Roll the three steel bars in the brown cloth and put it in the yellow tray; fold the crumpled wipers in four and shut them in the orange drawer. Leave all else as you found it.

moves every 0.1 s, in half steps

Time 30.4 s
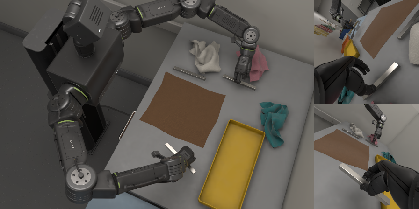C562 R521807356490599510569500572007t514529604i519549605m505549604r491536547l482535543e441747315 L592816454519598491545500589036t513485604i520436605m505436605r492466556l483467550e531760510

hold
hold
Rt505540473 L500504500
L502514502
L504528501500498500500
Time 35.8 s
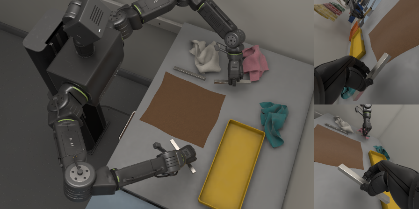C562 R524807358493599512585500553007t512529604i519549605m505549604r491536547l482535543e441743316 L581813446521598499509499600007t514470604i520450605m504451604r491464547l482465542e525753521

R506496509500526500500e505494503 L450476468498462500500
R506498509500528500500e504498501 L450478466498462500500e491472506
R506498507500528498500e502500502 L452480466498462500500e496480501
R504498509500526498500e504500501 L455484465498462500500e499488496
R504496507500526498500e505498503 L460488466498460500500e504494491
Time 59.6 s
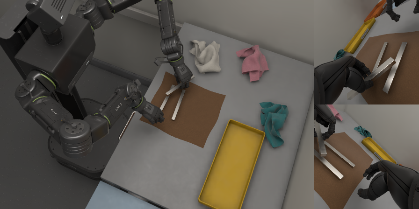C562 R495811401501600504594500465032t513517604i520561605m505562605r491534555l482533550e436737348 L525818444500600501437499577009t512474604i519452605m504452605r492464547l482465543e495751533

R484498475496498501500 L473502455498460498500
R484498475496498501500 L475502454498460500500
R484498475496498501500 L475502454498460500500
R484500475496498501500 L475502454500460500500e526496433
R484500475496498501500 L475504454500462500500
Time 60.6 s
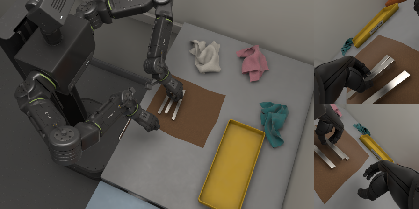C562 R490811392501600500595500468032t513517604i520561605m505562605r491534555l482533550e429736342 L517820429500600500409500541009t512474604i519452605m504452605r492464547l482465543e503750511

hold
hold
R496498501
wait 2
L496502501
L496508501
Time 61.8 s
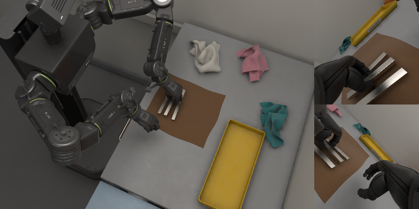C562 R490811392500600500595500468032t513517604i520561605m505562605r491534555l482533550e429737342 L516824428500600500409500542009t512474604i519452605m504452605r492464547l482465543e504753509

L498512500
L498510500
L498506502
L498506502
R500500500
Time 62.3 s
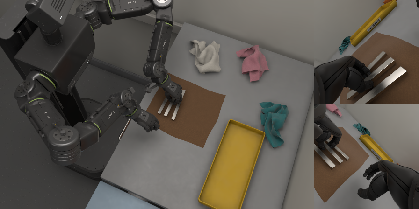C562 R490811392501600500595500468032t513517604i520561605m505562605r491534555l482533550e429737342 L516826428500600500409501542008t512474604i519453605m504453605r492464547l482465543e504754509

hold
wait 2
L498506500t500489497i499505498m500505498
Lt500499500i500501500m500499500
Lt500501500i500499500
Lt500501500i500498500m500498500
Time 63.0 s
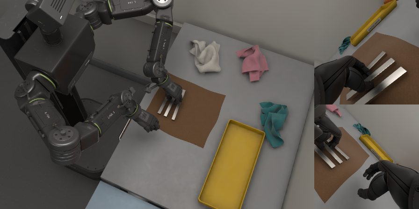C562 R490811392500600500595500468032t513517604i520561605m505562605r491534555l482533550e429737342 L516826428501600500409501542011t512476605i519452605m504453605r492464547l482465543e504754509

Lt500501499i500497499m500497500
L498506502t500501499i500496500m500496501
Lt501504499i500492500m500489501r500500501l500500501
Lt501504500m501487501r500502505l500502505
Lt501502500i501495500m501486501r500501504l500501504
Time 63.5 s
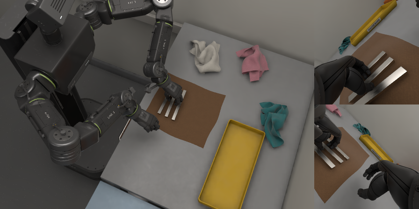C562 R490811392500600500595500468032t513517604i520561605m505562605r491534555l482533550e429737342 L516826428501600500409501542018t512479604i519446605m504450604r492464548l482465543e504754509

Lt501501501m501488502l500501502
Lm501492502r500500502l501501502
L498504500l501501502
Ll501500503
Lm501498501r500500502l500500502
Lm501499501
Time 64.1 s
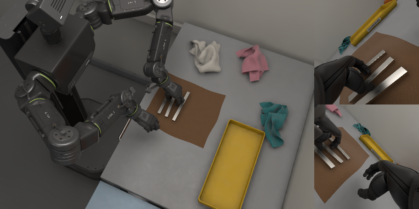C562 R490811392500600500595500468032t513517604i520561605m505562605r491534555l482533550e429737342 L517826428501600500409501542026t513479604i520443605m505438605r492466553l482467549e504754509

Lm501500501
Lm500501501r500500501
L498502500t500501500m500502501
L496498501m499502501r500501501
L496490501m499503500
L496480501m499503500
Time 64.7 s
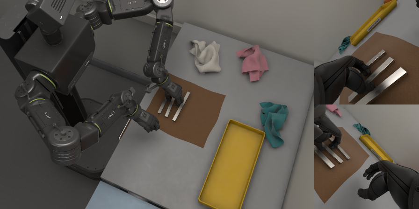C562 R490811392500600500595500468032t513517604i520561605m505562605r491534555l482533550e429737342 L516826428500600500409500542025t513480604i520443605m505441606r492466555l482467550e504754509

L498474500m500502499e498482498
L498474502t500499500
L498482502t500498500
hold
hold
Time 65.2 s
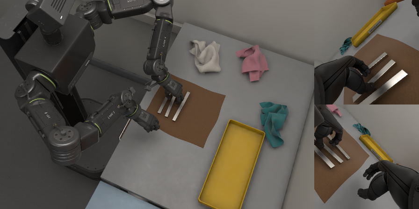C562 R490811392500600500595500468032t513517604i520561605m505562605r491534555l482533550e429737342 L516822428500600500409500542023t513479604i520443605m505443605r492466555l482467550e504751510

L498498500
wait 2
Lt500506500i500494500m500494500
L496498501t500512500i500489500m500488500
Lt500517500i500484500m500484500
Lt500518500i500482500m500482500
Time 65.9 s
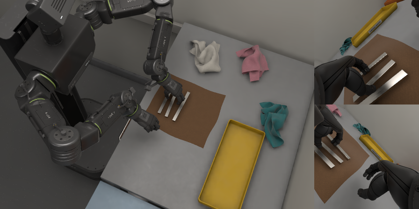C562 R490811392500600500595500468032t513517604i520561605m505562605r491534555l482533550e429737342 L516822429500600500409500542043t513488605i520433605m505433606r492466555l482467550e503751510

Lt500519500i500482500m500482500
Lt500517499i500484499m500483500
hold
hold
hold
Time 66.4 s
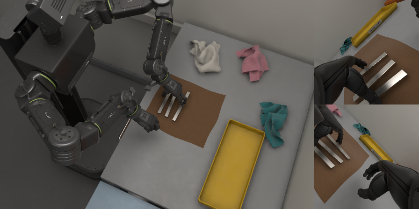C562 R490811392500600500595500468032t513517604i520561605m505562605r491534555l482533550e429737342 L516822429500600500409500542080t513510603i520411604m506411606r492466555l482467550e504751510

hold
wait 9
L502498500503500503500
L507498496504500507500
L515498493507500513500
L516500490508500517500
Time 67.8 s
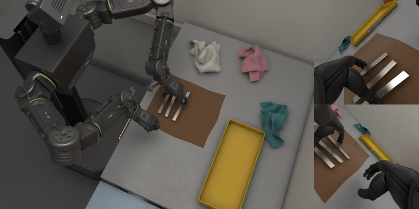C562 R490811392500600500595500468032t513517604i520561605m505562605r491534555l482533550e429737342 L518822428495600502409495542080t513510603i520411604m506410606r492466555l482467550e504751509

L514506491508500517500
L509512494505500515500
L502516498505500511500
L495514503
L489510505
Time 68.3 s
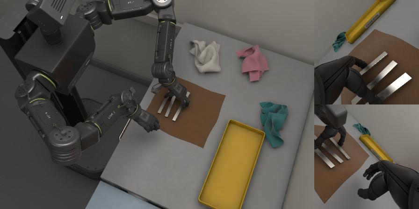C562 R490811392500600500595500468032t513517604i520561605m505562605r491534555l482533550e429737342 L519824427487599506410485542080t513510603i520411604m506410606r492466555l482467550e504751506

L483506508
L483504508497500497500
L485504507496500491500
L489506507493500485500e499504506
L491508504492500481500e500508500
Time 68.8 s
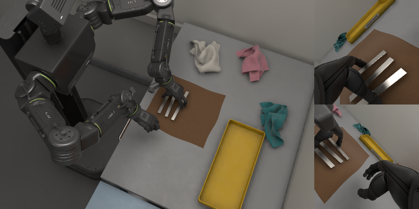C562 R490811392500600500595500468032t513517604i520561605m505562605r491534555l482533550e429737342 L517825428492600504410491542080t513510603i520410604m506410606r492466555l482467550e504752508

L492508502492500481500e501506504
L494506501493500485500i499501500
hold
hold
L496500501500500498500
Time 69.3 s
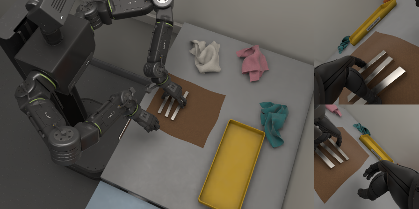C562 R490811392500600500595500468032t513517604i520561605m505562605r491534555l482533550e429737342 L516826428499600500409499542080t513510603i519411604m506410606r492466555l482467550e504753509

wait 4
Li501501500
L500500502
hold
Li500501500
Li500503501
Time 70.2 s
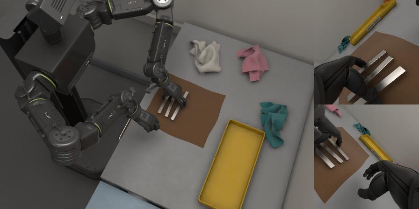C562 R490811392500600500595500468032t513517604i520561605m505562605r491534555l482533550e429737342 L516827429500600500409500542080t513510603i520411604m506410606r492466555l482467550e504753509

Li500501501
hold
hold
Li499502500
hold
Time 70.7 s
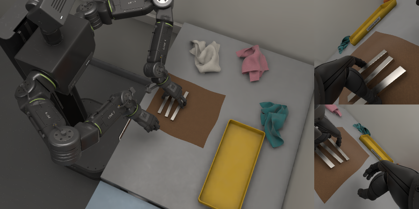C562 R490811392500600500595500468032t513517604i520561605m505562605r491534555l482533550e429737342 L516827429500600500409500542080t513510603i520412604m506410606r492466555l482467550e504753509

Li499503500
Li499502501
Li500504501
Li500505502
Li500506501
Li500505501
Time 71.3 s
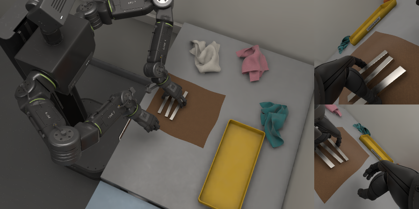C562 R490811392500600500595500468032t513517604i520561605m505562605r491534555l482533550e429737342 L516827429500600500409500542080t513510603i520416606m506410606r492466555l482467550e504753509

hold
Li500503501
Li499504501
hold
Li500502501
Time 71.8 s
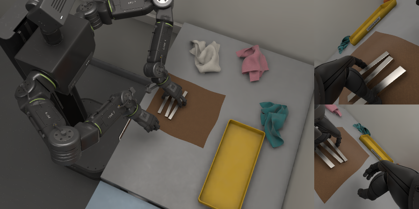C562 R490811392500600500595500468032t513517604i520561605m505562605r491534555l482533550e429737342 L516827429500600500409500542080t513510603i519421606m506410606r492466555l482467550e504753509

Li500501500
hold
Li501493498
Li501491498
Li501491498
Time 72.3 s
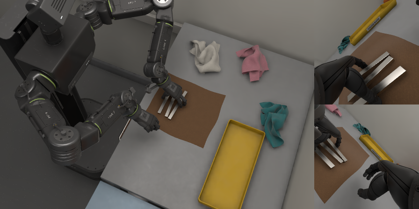C562 R490811392500600500595500468032t513517604i520561605m505562605r491534555l482533550e429737342 L516827429500600500409500542080t513510603i520416605m506410606r492466555l482467550e504753509

hold
hold
Li500499500
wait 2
Lt500493501i500505501m500502499
Lt500488501i500510501m500508500
Lt500484501i500512501m500512500
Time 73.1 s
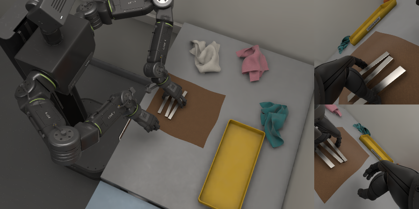C562 R490811392500600500595500468032t513517604i520561605m505562605r491534555l482533550e429737342 L516827429500600500409500542080t513507604i520414605m505411605r492466555l482467550e504753509

Lt500499500i500512500m500512500
Li500511500m500512500
Li500498500m500512500
Lm500512500
L496498501t500499501i500497500m500506500
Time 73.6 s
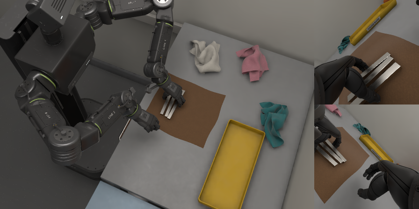C562 R490811392500600500595500468032t513517604i520561605m505562605r491534555l482533550e429737342 L516827429500600500409500542064t513504604i520425606m505429605r492466555l482467550e504753509

Lt500492501i500506499m500499499
Lt500485501i499511500m500500499r500500498l500500498
Lt500480501i499512500m500504499l501500498
Lt500482499i499510500m500507499r500500497
Lt500484498i500509499m500508499l501499498
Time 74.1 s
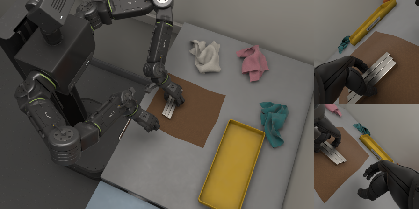C562 R490811392500600500595500468032t513517604i520561605m505562605r491534555l482533550e429737342 L516827429500600500409500542040t513488606i519435606m505435604r492466553l483467548e504753509

Lt501487497i500510498m500509498r500500498
Lt501485497i500513498m499512498r500500498l500500498
Lt501484497i499513498r500500498l500500498
Li499512498r500500498
Lt501482496m500509498r500500498l500500498
Li499510498r500500498l500500498
Ll500499498
Lr499499499l500499499
Lr499499499
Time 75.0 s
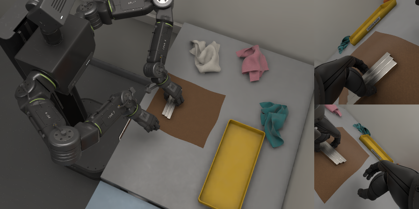C562 R490811392500600500595500468032t513517604i520561605m505562605r491534555l482533550e429737342 L516827429500600500409500542037t513488604i519438605m505439605r491466548l482465543e504753509

Ll500499500
Lr500499499
Lr500499499l500499499
Lr500499499
Lr500499499
hold
Lr500499500
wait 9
Lm500509497
hold
hold
hold
hold
hold
Lt501481497
hold
hold
hold
hold
hold
hold
hold
L500498500500502500500
L500498500500504500500
L502498500500508500500
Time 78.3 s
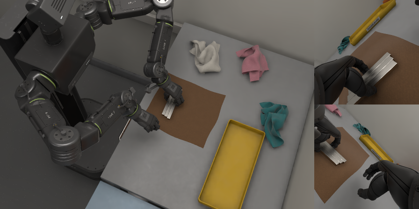C562 R490811392500600500595500468032t513517604i520561605m505562605r491534555l482533550e429737342 L516827429500600500410500543037t513489605i519439605m506439605r492464547l482465542e504754509

L503498497500510500500
L505498497500510500500
L503498497500510500500
L502498500
hold
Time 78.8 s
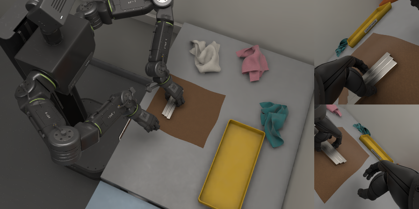C562 R490811392500600500595500468032t513517604i520561605m505562605r491534555l482533550e429737342 L517827428500600500413500549037t513489605i519439605m506440604r492464547l482465542e504753510

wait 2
Lt500485498i500507499m499507498
Lt500495500i500502500m500502500
Lt500501500i500499500m500499500
Lt500501500i500499500
Lt500501500i500498500m500498500
Lt500502500i500497500m500497500
Lt500505500i500493500m500493500r500501501l500501501
Lt499504500m500493500r500500503l501502502
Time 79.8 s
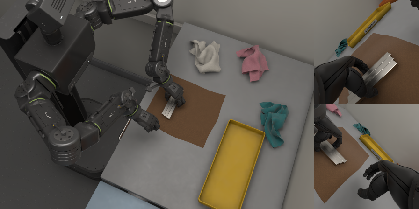C562 R490811392500600500595500468032t513517604i520561605m505562605r491534555l482533550e429737342 L517827428500600500413500549048t514494605i520433606m506434605r492464548l482465543e504753510

Lt499501500i500495500r500501503l500501503
Lt499498500r500501506l501502504
Lm500498501l500501505
Lr500501504
Lr500501502
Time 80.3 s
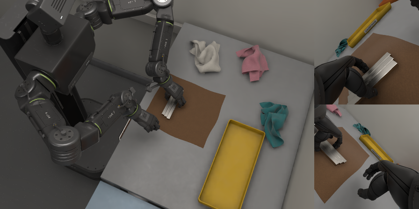C562 R490811392500600500595500468032t513517604i520561605m505562605r491534555l482533550e429737342 L517827428500600500413500549051t513493605i520430605m506429606r492466554l482468548e504753510

Lr500500501l500500501
Lr500500501l500500501
Lt500499500
hold
R498500502 L498498500
R498504511 L498492500
R497510523 L498484500
R497516540 L498472500
R495522552e545508535 L498466500
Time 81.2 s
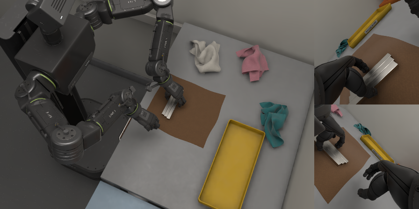C562 R490812395500600500595500468032t513517604i520561605m505562605r491534555l482533550e431737344 L517825428500600500413500549050t513492605i520430605m506429606r492466555l482467550e504753510

R495524552 L498464500
R496520546 L498470500
R496512530 L498480500
hold
hold
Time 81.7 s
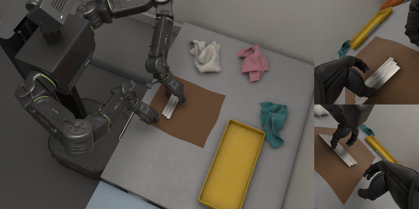C562 R490816403500600500595500468032t513517604i520561605m505562605r491534555l482533550e438739349 L517820428500600500413500549050t513492605i520430605m506429606r492466555l482467550e503750511

hold
hold
hold
hold
R498500502
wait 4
R499500504t500502500 L496498511t500496500i500505500m500506500
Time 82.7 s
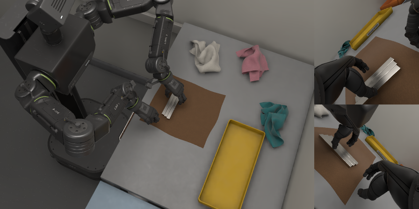C562 R490816403500600500595500468032t513517604i520561605m505562605r491534555l482533550e438739349 L517820428500600500413500549050t513492605i520430605m506429606r492466555l482467550e503750511

R498502509500502500500t500509499i499497500m500496500r500500499l500500499 L493500522t500490500i500511500m500511500
R498506517500504500500t500502500i500499500m500499500r500499500l500499500 L487500544500498500500t500489500m500508500e490498537
R497508523500508500500t500509498i500495499m500495499r500500499l500500499 L485500561500496500500t500495499i500502500m499503499e485498553
R496510530500508500500t500497500i501500500m500500501r500500501l500500501e528500533 L481500572500494500500i500502500m500503500
R497512531500508500500t500497501m500500501e529494539 L479502579500494500500t500499500i500502500m500502500
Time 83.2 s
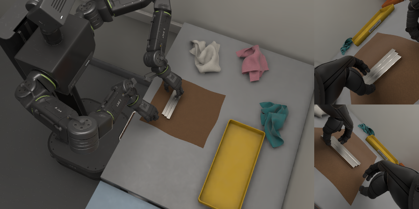C562 R490818407500600500593500464023t513523603i520558605m505558605r491534555l482533550e441740352 L515820438500600500412500547032t513483604i520438606m505438605r492466555l482467550e501750519

R497512531500508500500i500502501m500502501e528488543 L479502579500494500500t500492499i500506499m500505499r500500499l501500499
R497512531500508500500e528492543 L479502579500494500500t500499501i500501500m500501500r500500501l501500500
R497510531500510500500e528498541 L479502579t500499500r500500501
R496512530500508500500e526506535 L480502576502494500500t500502500r500500501l500500501
R497510523500508500500 L484502565t500501500
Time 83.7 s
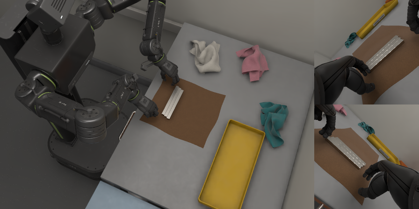C562 R490820413500600500591500459028t513519605i520560605m505560606r491534556l482533550e446738360 L512821453500600499410501544027t513480604i520441606m505440606r492466556l482467550e495752535

R498508519 L486502548
L490502529
L493500514
hold
hold
hold
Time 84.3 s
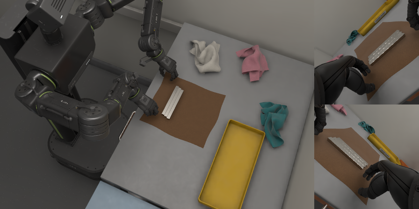C562 R490821415500600500590500457028t513519605i520560605m505560606r491534556l482533550e448739362 L511821458500600500410500543028t513481605i520441606m505440606r492466556l482467550e491753541

R498504500 L498504498
R498508500 L498508498
R498518498 L498518498
R498524498 L498524500
R498526498 L498524500
